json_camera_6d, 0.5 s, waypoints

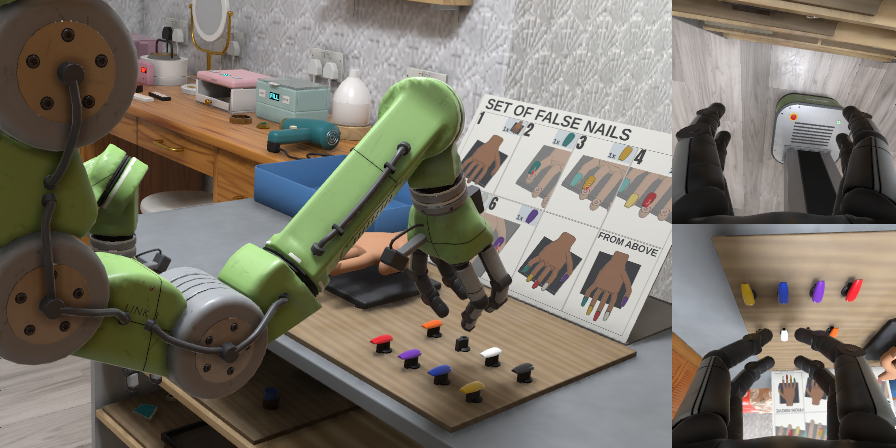R 149 93 1049, 25 79 55, -64 -29 71, 24, tips 19 -20 147, 18 20 146, -18 20 146, -18 -20 146. L -306 184 1245, -7 96 29, 72 25 -65, 126, tips 18 74 147, 18 -74 147, -18 -74 147, -18 74 147. Base. Camera 1246, 7 -95 -29
{"right": {"position": [0.149, 0.093, 1.049], "rotation": [-0.726, 0.533, -0.436, -0.641, -0.294, 0.709], "gripper": 0.024, "thumb": [0.019, -0.020, 0.147], "index": [0.018, 0.020, 0.146], "middle": [-0.018, 0.020, 0.146], "ring": [-0.018, -0.020, 0.146]}, "left": {"position": [-0.306, 0.184, 1.245], "rotation": [0.692, -0.158, 0.704, 0.718, 0.250, -0.650], "gripper": 0.126, "thumb": [0.018, 0.074, 0.147], "index": [0.018, -0.074, 0.147], "middle": [-0.018, -0.074, 0.147], "ring": [-0.018, 0.074, 0.147]}, "base": [0.000, 0.000, 0.000]}

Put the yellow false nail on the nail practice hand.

{"right": {"position": [0.174, 0.129, 1.019], "rotation": [-0.719, 0.533, -0.446, -0.643, -0.267, 0.717], "gripper": 0.024, "thumb": [0.019, -0.020, 0.146], "index": [0.018, 0.020, 0.146], "middle": [-0.018, 0.020, 0.146], "ring": [-0.018, -0.020, 0.146]}, "left": {"position": [-0.306, 0.184, 1.245], "rotation": [0.692, -0.158, 0.704, 0.718, 0.250, -0.650], "gripper": 0.126, "thumb": [0.018, 0.074, 0.147], "index": [0.018, -0.074, 0.147], "middle": [-0.018, -0.074, 0.147], "ring": [-0.018, 0.074, 0.147]}, "base": [0.000, 0.000, 0.000]}
